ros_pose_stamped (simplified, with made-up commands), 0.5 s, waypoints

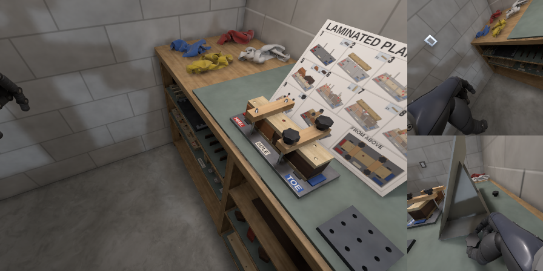R 344 -553 43, -1 74 -68, 100 5 4, 17, tips 14 24 124, 15 68 125, 6 45 63, -10 42 56, -22 42 51. L 402 381 202, 0 0 -100, -100 0 0, 44, tips 15 -6 124, 15 -87 125, 6 -44 74, -10 -40 66, -21 -39 59. Base. Head 0 46. Camera 112 -1 452, 69 0 -72, 0 -100 0
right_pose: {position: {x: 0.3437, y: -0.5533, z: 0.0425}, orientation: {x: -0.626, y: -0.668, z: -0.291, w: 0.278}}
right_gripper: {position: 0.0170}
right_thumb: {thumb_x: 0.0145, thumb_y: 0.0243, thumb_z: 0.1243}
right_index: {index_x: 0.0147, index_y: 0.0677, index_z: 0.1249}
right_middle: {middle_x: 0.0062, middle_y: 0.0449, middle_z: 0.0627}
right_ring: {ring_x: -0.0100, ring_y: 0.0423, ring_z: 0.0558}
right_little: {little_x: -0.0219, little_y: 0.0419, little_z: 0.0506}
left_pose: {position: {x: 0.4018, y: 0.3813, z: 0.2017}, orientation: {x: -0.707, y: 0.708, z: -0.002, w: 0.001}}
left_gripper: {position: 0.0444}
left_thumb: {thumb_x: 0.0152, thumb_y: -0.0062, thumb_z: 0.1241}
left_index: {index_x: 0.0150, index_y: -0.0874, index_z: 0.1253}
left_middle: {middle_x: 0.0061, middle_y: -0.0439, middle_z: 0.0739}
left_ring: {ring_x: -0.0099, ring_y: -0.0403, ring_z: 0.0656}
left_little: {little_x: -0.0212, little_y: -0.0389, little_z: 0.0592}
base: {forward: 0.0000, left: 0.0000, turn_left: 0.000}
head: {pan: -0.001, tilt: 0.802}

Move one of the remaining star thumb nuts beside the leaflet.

right_pose: {position: {x: 0.3436, y: -0.5526, z: 0.0349}, orientation: {x: -0.624, y: -0.669, z: -0.292, w: 0.278}}
right_gripper: {position: 0.0020}
right_thumb: {thumb_x: 0.0158, thumb_y: 0.0418, thumb_z: 0.1198}
right_index: {index_x: 0.0177, index_y: 0.0513, index_z: 0.1200}
right_middle: {middle_x: 0.0063, middle_y: 0.0449, middle_z: 0.0627}
right_ring: {ring_x: -0.0102, ring_y: 0.0425, ring_z: 0.0557}
right_little: {little_x: -0.0215, little_y: 0.0419, little_z: 0.0504}
left_pose: {position: {x: 0.4018, y: 0.3814, z: 0.2021}, orientation: {x: -0.706, y: 0.708, z: 0.000, w: -0.003}}
left_index: {index_x: 0.0149, index_y: -0.0874, index_z: 0.1258}
left_middle: {middle_x: 0.0061, middle_y: -0.0439, middle_z: 0.0740}
left_ring: {ring_x: -0.0100, ring_y: -0.0404, ring_z: 0.0654}
left_little: {little_x: -0.0209, little_y: -0.0389, little_z: 0.0592}
head: {pan: -0.006, tilt: 0.804}
